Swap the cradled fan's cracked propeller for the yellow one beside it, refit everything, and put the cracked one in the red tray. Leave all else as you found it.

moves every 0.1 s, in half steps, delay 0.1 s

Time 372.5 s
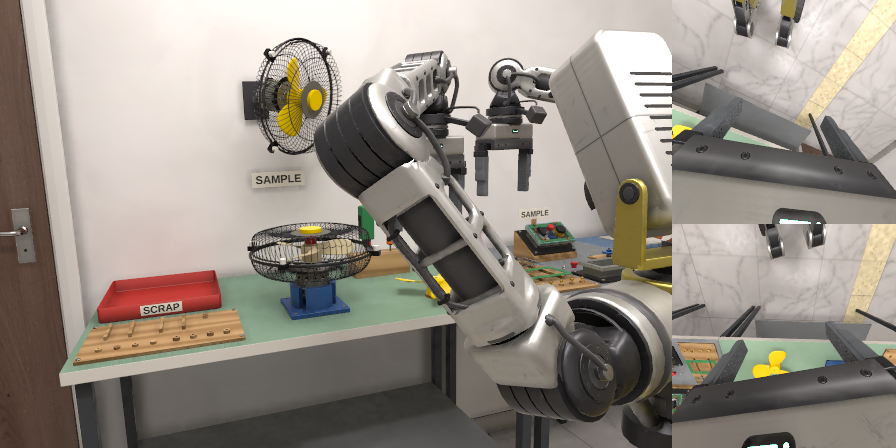C509 R580527480500600500415500447110e645494458 L532532425501600501415501447110e507501362

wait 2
L500502500
R500502500e505490503 Le496492498
Re508482504 Le493486498
Re509478505 Le492482496
Re509478505 Le492480496
Re508474506 Le490478498
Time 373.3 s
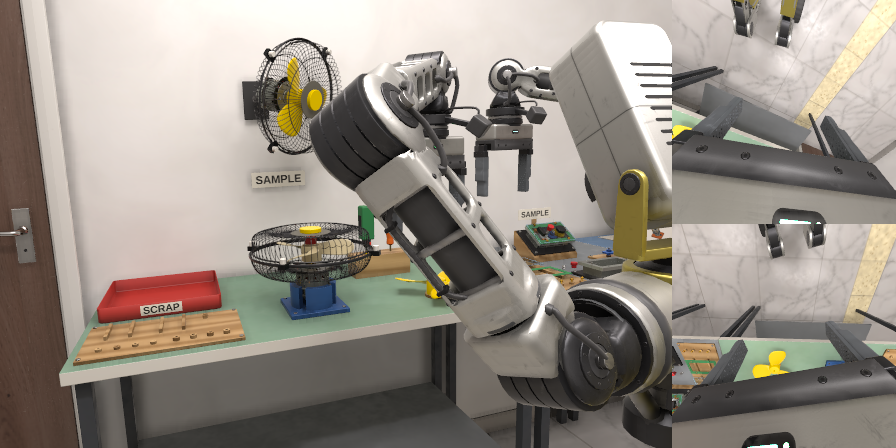C509 R580527480500600500415500447110e646492458 L532532425501600501415501447110e506498362

Re509470508 Le489474496
Re509466508 Le489472496
Re509464508 Le487470497
Re508464509 L500502500e489468499
Re508464509 Le489468499
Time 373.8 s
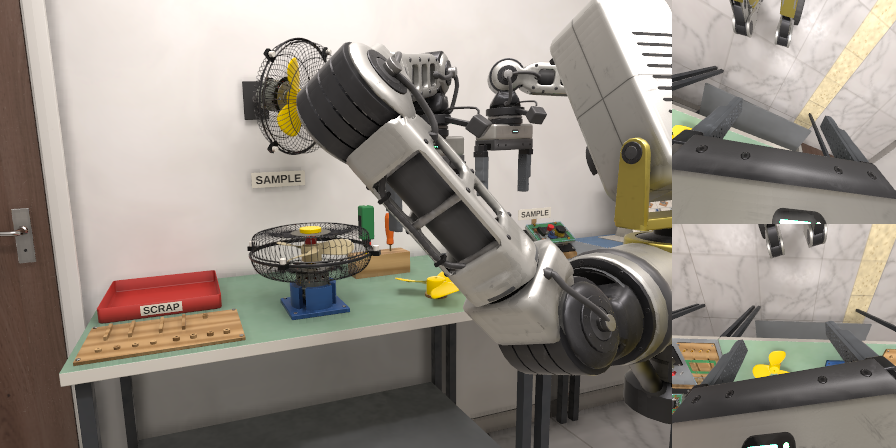C509 R580527480500600500415500447110e649481461 L532532425501600501415501447110e502490361

Re508464509 Le489468499
Re505464509 Le490468501
Re505464509 Le488468502
Re503464510 Le488468502
Re502464509 Le490466503
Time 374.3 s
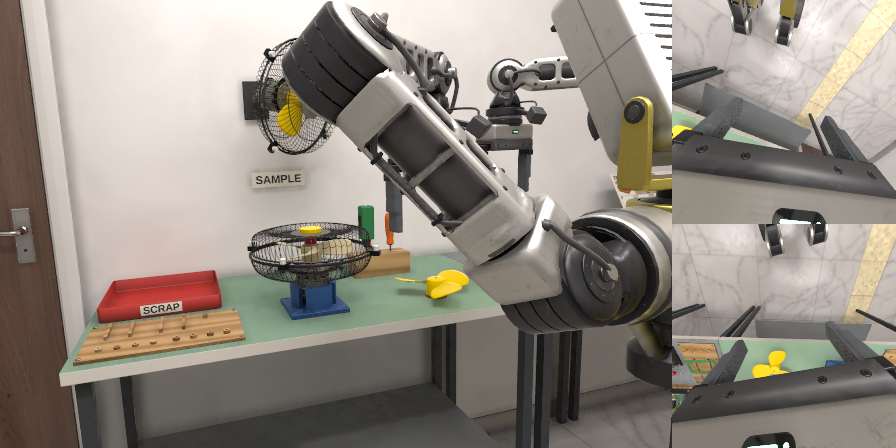C509 R580527480500600500415500447110e650474463 L533532425500600501415501447110e500483361

Re501464510 Le491466502
Re499466508 L499498498e493468504
Re498470507 Le493474504
R500498500e499476506 Le495478504
Re499482506 Le495482504
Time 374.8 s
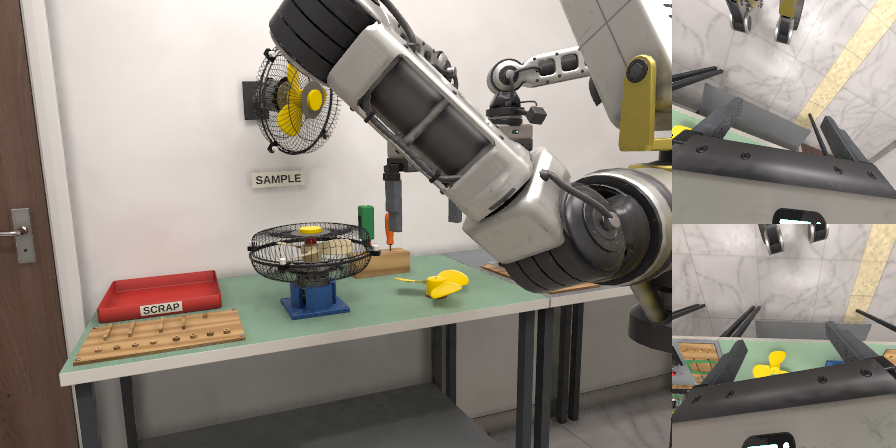C509 R580527480500600500415500447110e650463465 L532532425501600501415501447110e498473362

hold
Re500490503 Le497490503
L500498500
hold
hold
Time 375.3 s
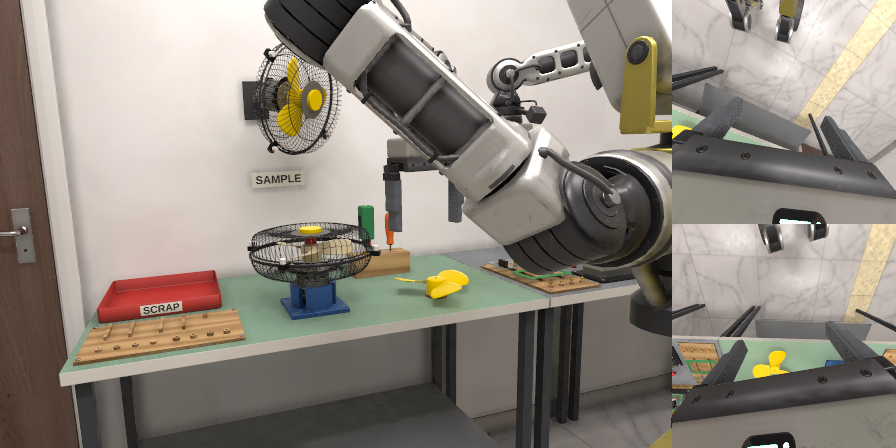C509 R580527480500600500415500447110e650461466 L532532425501600501415501447110e497471363

hold
hold
hold
L506500501500496497500
L511502501499490493500
L518504500499484490500
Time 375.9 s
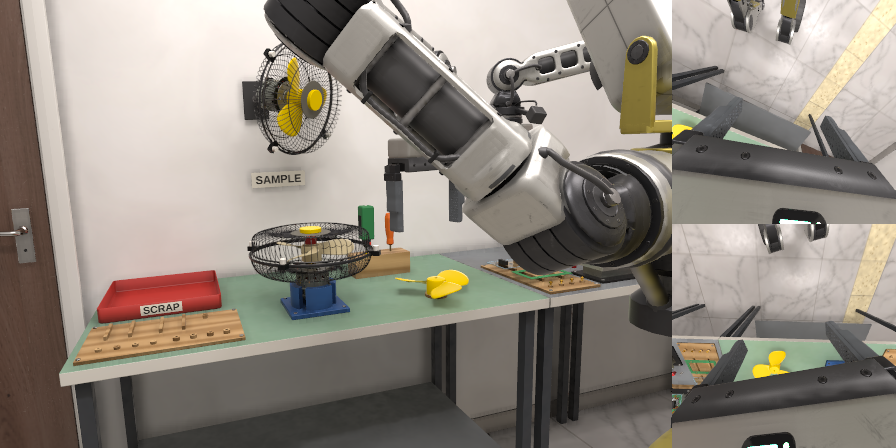C509 R580527480500600500415500447110e650461466 L533532425502600501417502445110e497471363

L526506499500480484500
L534504500499474480500
L544502505499466474500
L556496511499460467500e496504495
L565490516500454459500e495504494
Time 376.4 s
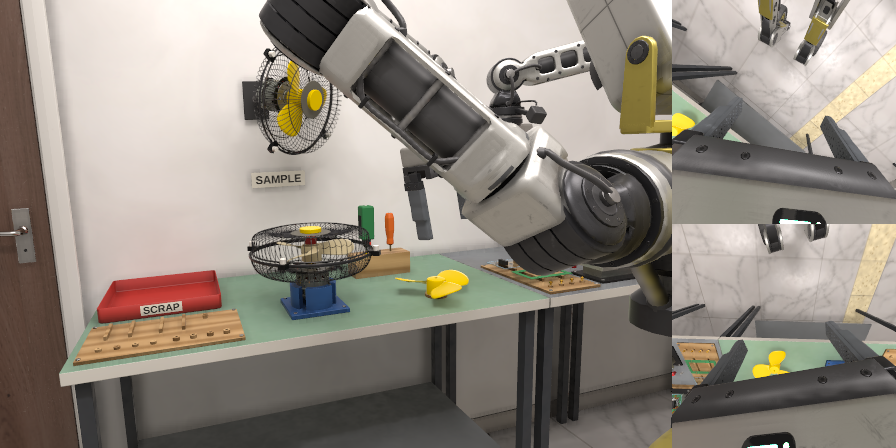C509 R580527480500600500415500447110e650461466 L542533426520598503434515426110e496472363

L573480522496448451500e493508495
L577468527492442444500e489512496
L578456534487436438500
L573444541481430433500
L564432548473426426500
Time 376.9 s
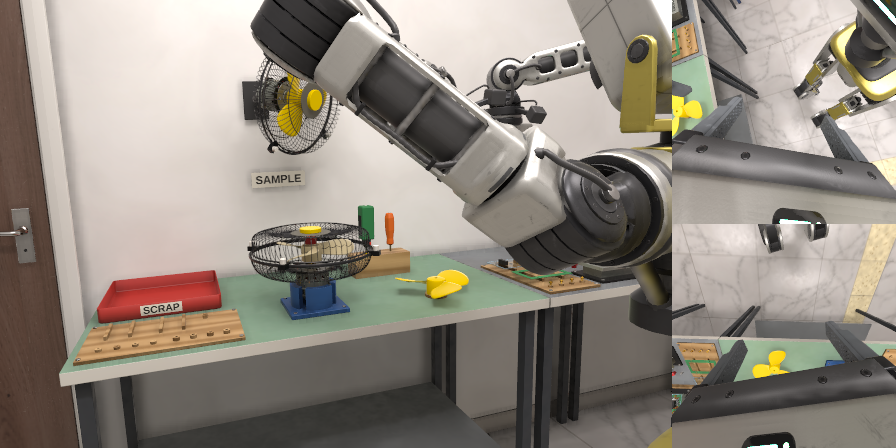C509 R580527480500600500415500447110e650461466 L562525433559579517492527404110e494474362

L549424556466424422500
L531418562456422417500
L512416568450420412500
L489420574445420405500
L465432576439420402500
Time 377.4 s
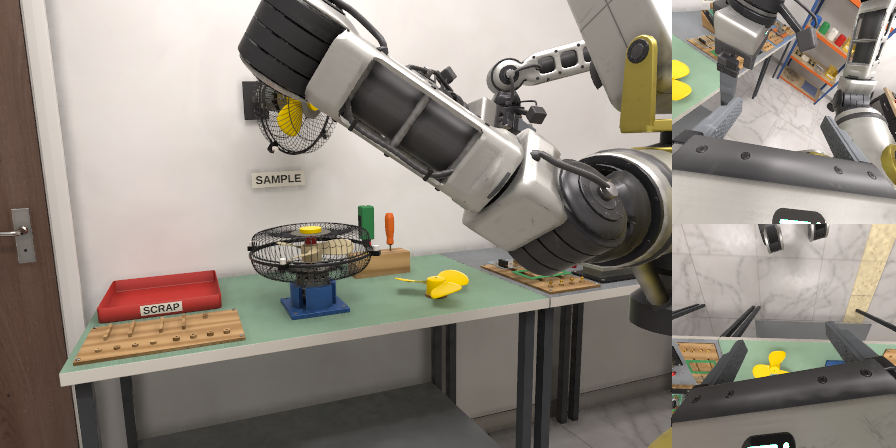C509 R580527480500600500415500447110e650461466 L570502451579531552561459432110e490479361

L441446576436422398500
L422464572432424393500
L404486567432424390500
L388504559437422393500
L379518546446422404500
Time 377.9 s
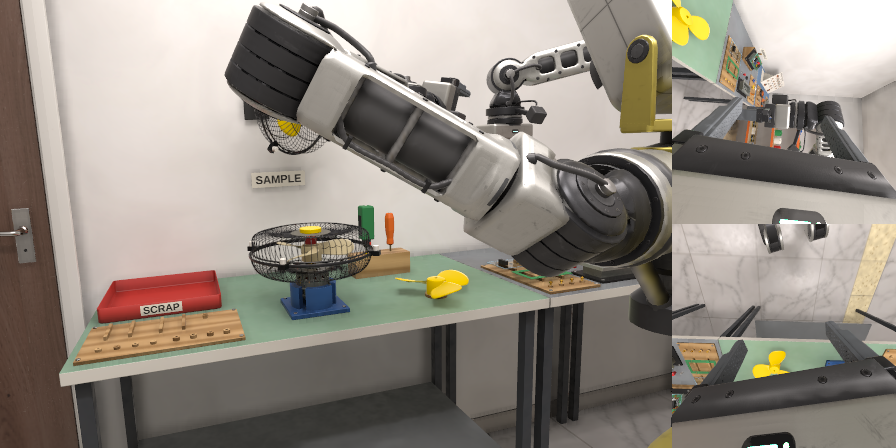C509 R580527480500600500415500447110e650461466 L551495468550510586513401505110e488483359

L375528531453424419500
L379538515456428432500e493516495
L390548496459432441500e492520496
L401562478456436448500e490520498
L416568461455440452500e492516496
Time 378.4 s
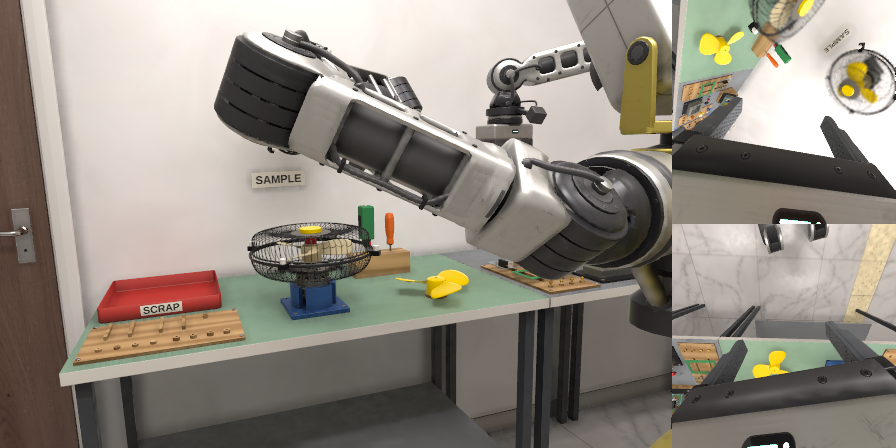C509 R580527480500600500415500447110e650461466 L520505473501532595437427525110e485489358

L434572446453444453500e492516496
L452572433451450457500e493516498
L466568424451456463500e495514497
L479562419451460466500e496512498
L489552415452466470500e496512498
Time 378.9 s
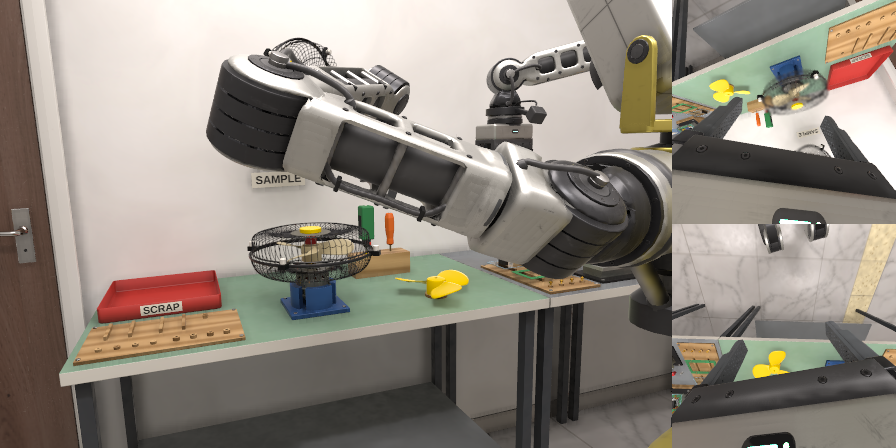C509 R580527480500600500415500447110e650461466 L506523456483573566406468511110e483494357

L498542416454470473500e496512498
L503534417455474477500e496510498
L509524420458480481500e497508500
L511516426462484482500e499506498
L509510433467488486500e499508498
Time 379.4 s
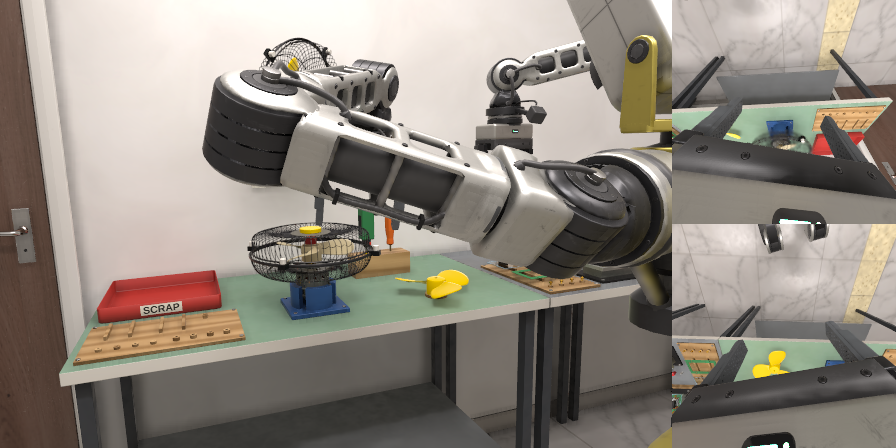C509 R580527480500600500415500447110e650461466 L507533434491596528400492495110e482497356

L508506441470490489500e497508500
L507502450474492491500e498506501
L508500460478494492500e498504501
L506498469485496494500
L503498479489498496500
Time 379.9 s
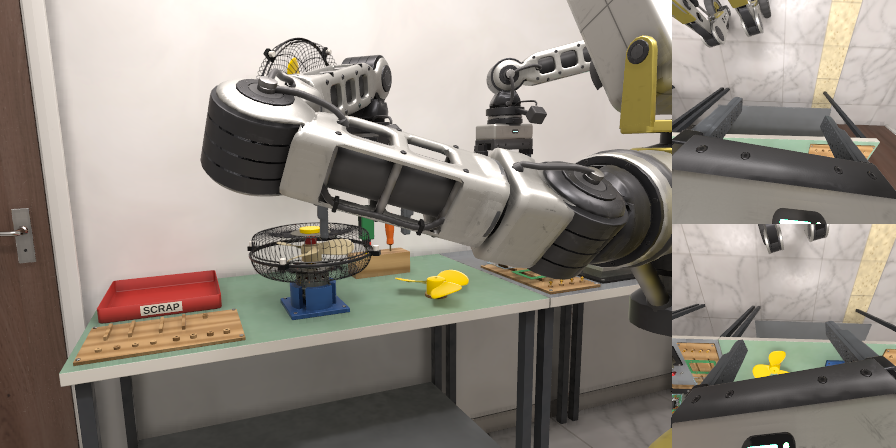C509 R580527480500600500415500447110e650461466 L509534419499600503401499488110e481499355

L501498489493500498500
L501500494
hold
hold
hold
B500500505
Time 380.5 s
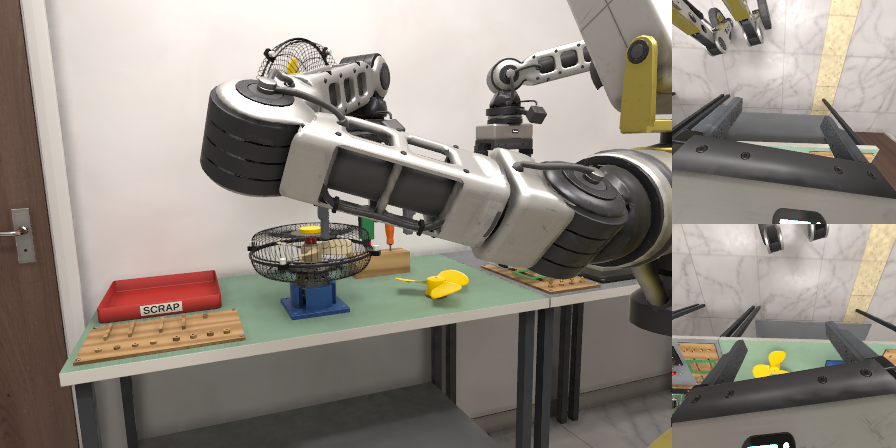C509 R580527480500600500415500447110e650461466 L509534418500600500401500488110e481499355

B500500519
B500500536
B500500545
R499500498 L499500498 B500500541
B500500526
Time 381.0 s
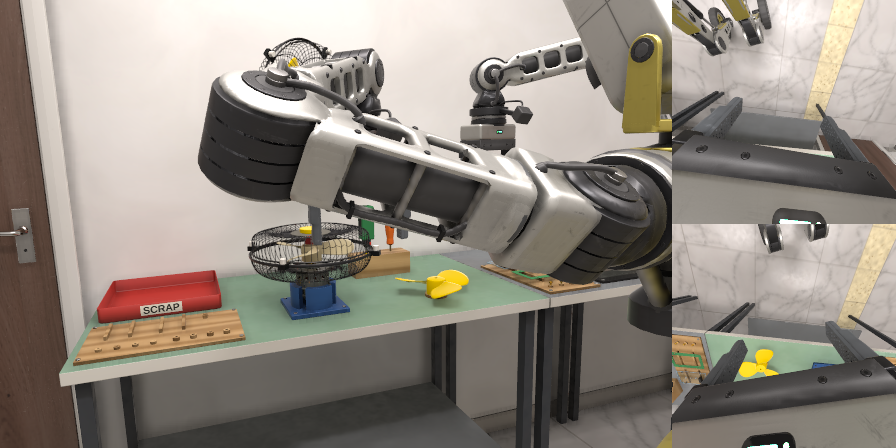C509 R570527476500600500421500438110e643461470 L506534407500600500403500478110e484499344

B502500509
R501500502 L501500502 B509500500
L500500503 B519500498
B529500499
B538500500
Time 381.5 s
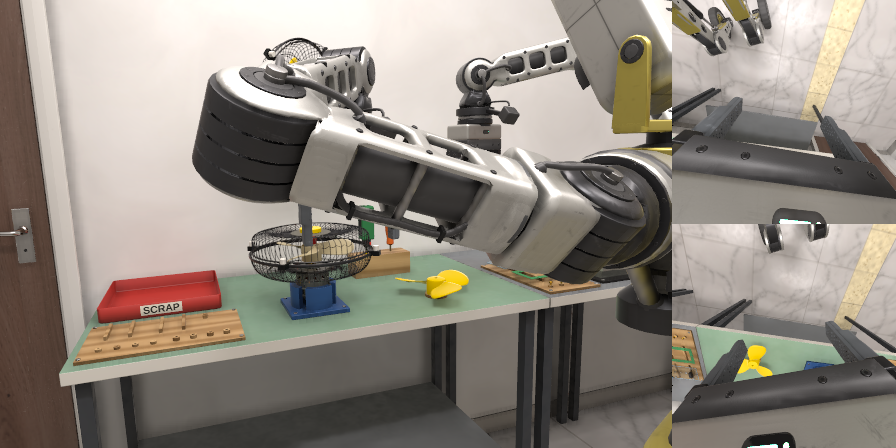C509 R564527479500600500423500436110e636461474 L502533408500600500403500475110e484499341

B546500501
B554500501
B560500500
B564500500
B567500500
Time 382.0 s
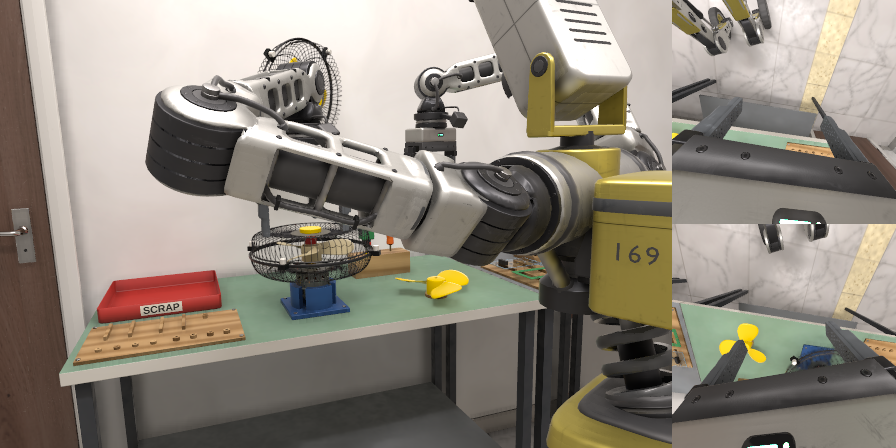C509 R547527500500600500423500436110e620461494 L484534429500600500403500475110e467499361

B569500500
B570500500
B569500501
B566500501
B561500500
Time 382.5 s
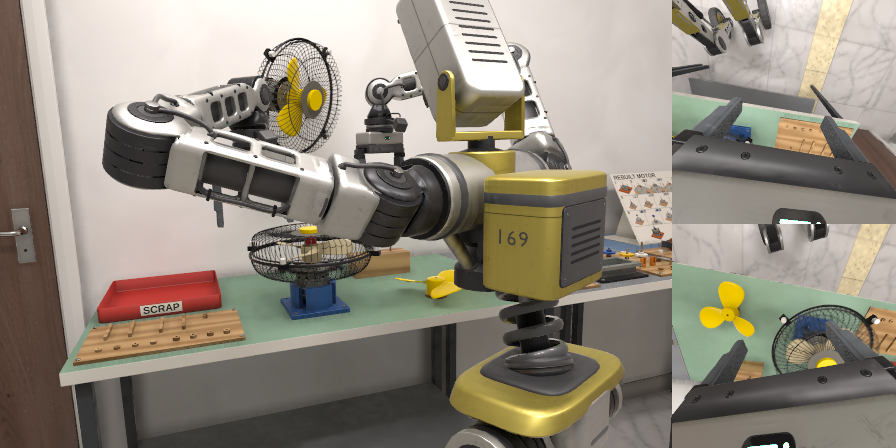C509 R520527531500600500423500436110e592461528 L458534460500600500403500475110e440499394

B556500500
B550500500
B542500500
B533500500
B524500500
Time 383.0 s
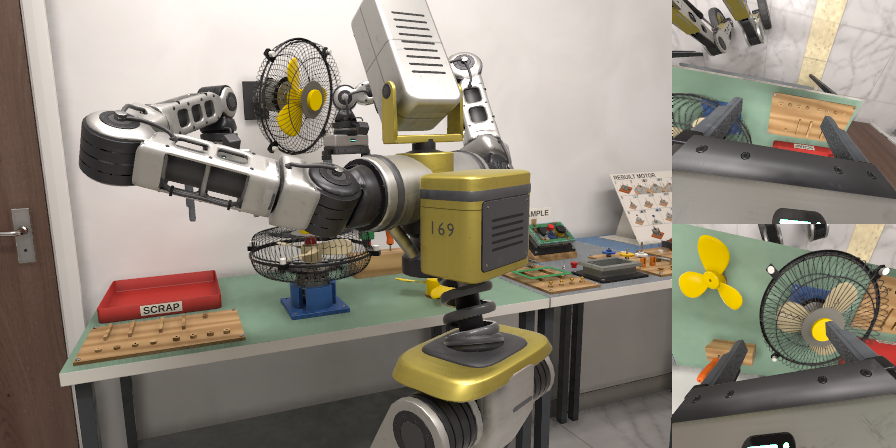C509 R505527550500600500423500436110e578461544 L443534479500600500403500475110e426499411

B514500500
B505500498
B500500488
B499500471
R501500502 L500500503 B500500454
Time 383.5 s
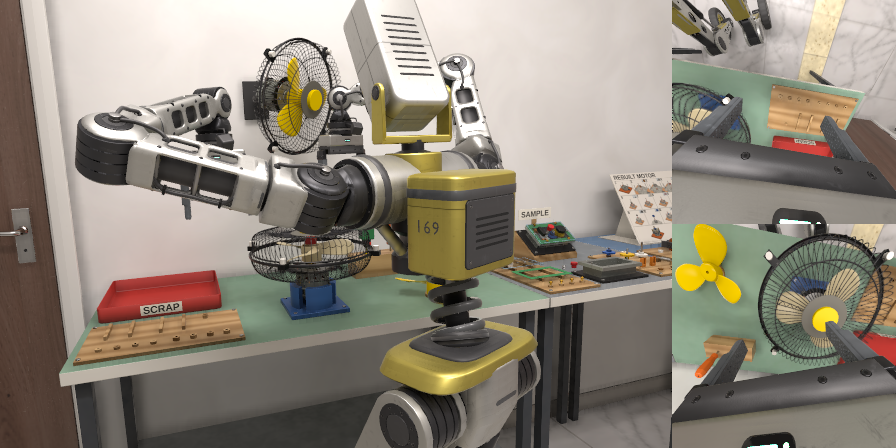C509 R504527554500600500422500438110e574461549 L440534484500600500403500477110e421499418

R503500503 L501500504 B501500441
B501500436
B500500436
B500500443
B500500455
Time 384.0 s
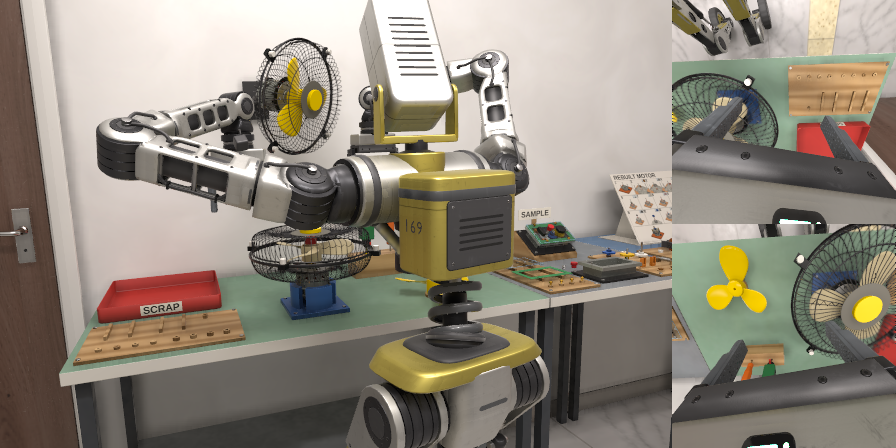C509 R526527560500600500410500456110e592461540 L448534506500600500400500499110e414499444

B500500472
hold
R497500500 L497500497
hold
hold
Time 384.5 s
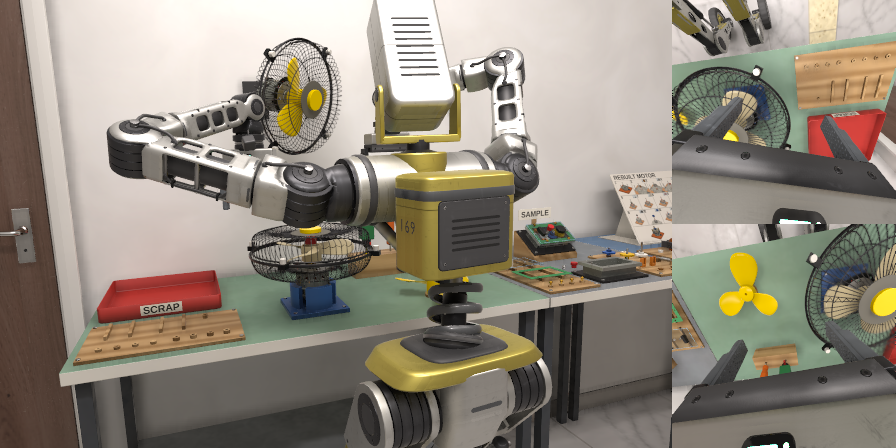C509 R533527561500600500407500462110e599461535 L451534512500600500400500505110e413499455

hold
R492504496503494503494e506508508
R482506491508486506481e513516518 L500502503500500500486
R474510488513480513500e518522524 L506514516500504500500
R467514486516474516487e514518520 L513528534500510500474
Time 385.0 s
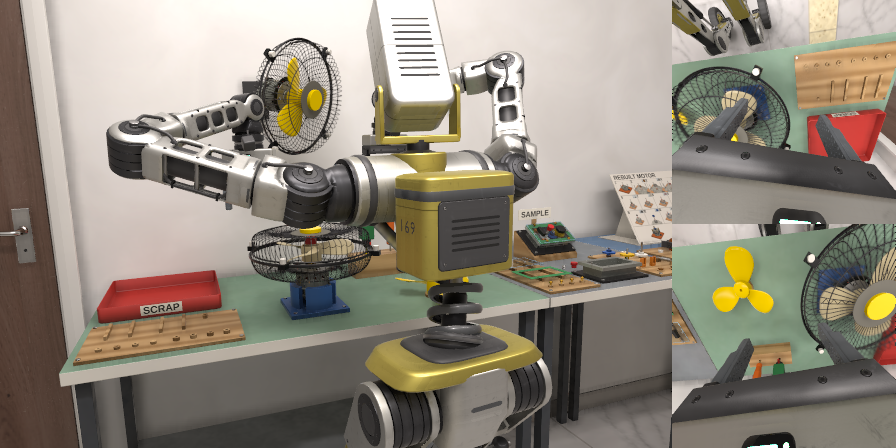C509 R530528560497600504410499456091e600463537 L452534512500600500400500506096e413499455

R462516485517472517500 L520542556500514500500
R459514482517470517487 L529550575500516500486
R461514481517470517500 L540544586500516500500
R461514481515470518487 L551530590500514500495
R462514482515470518500 L559516589502510499500
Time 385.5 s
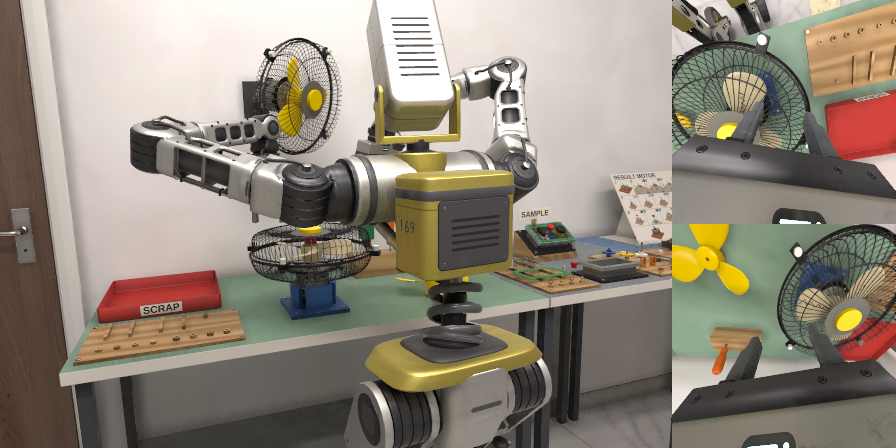C509 R520531555479596516426494433053e602465540 L459545530500600499402500519051e416498471

R461512481517470517487e499498498 L563508588503508500496e551482590
R461512478517472517500 L566504586503506500500
R462512480517472517487 L566500586503506500495
R462512480517470517500 L565502587500506500500
R463512481517472517494 L565502587500506500495
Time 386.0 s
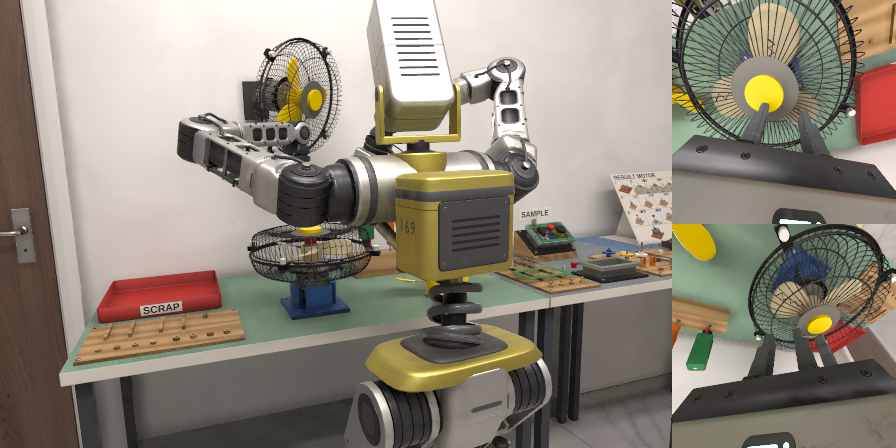C509 R509535550459588522447496415026e601466540 L476546553500600500403500525042e430495495

R469510484514478514500 L566502586502504499500e582500570
R474508488509484511500 L566502586503506500496
R471510493504490505500e474494501 L565500587503506500500
R463516497 L560504585502506499497
R450522500 L535522573502504499500
